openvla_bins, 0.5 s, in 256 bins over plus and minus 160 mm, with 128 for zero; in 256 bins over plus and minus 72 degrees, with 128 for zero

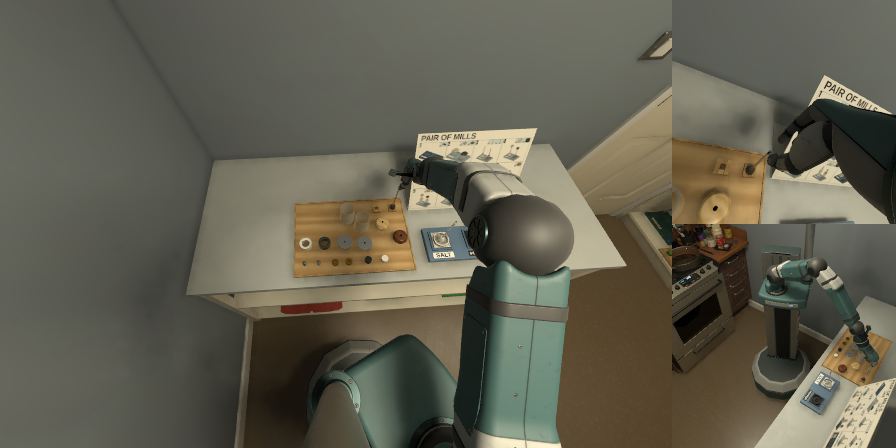R 227 -142 860, -17 42 89, 32 -83 45, 11, tips 15 28 125, 16 65 126, 6 44 74. Base. Head 62 62. Camera 885, 0 -47 -88

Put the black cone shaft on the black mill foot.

128 129 137 128 128 128 30 128 128 128 128 128 128 128 128 128 128 128 128 128 128
